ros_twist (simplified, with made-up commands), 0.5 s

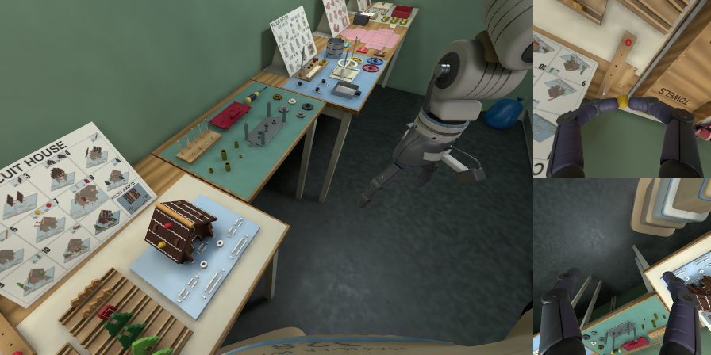R 294 -330 312, 0 0 -100, -11 99 0, 123, tips 0 -70 146, 0 70 147. L 301 534 199, 7 25 -97, -96 27 0, 11, tips 0 16 129, 0 -12 130. Base. Camera 90 -19 673, 63 -17 -76, -26 -97 0

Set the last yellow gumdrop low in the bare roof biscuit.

right_twist: {linear: {x: -0.001, y: 0.001, z: 0.000}, angular: {x: 0.00, y: 0.00, z: 0.00}}
right_gripper: {position: 0.123}
right_thumb: {thumb_x: 0.000, thumb_y: 0.000, thumb_z: 0.000}
right_index: {index_x: 0.000, index_y: 0.000, index_z: 0.000}
left_twist: {linear: {x: -0.001, y: 0.002, z: -0.001}, angular: {x: 0.00, y: 0.00, z: 0.00}}
left_gripper: {position: 0.000}
left_thumb: {thumb_x: 0.000, thumb_y: 0.000, thumb_z: 0.000}
left_index: {index_x: 0.000, index_y: 0.000, index_z: 0.000}
cmd_vel: {linear: {x: 0.053, y: -0.054}, angular: {z: -0.212}}
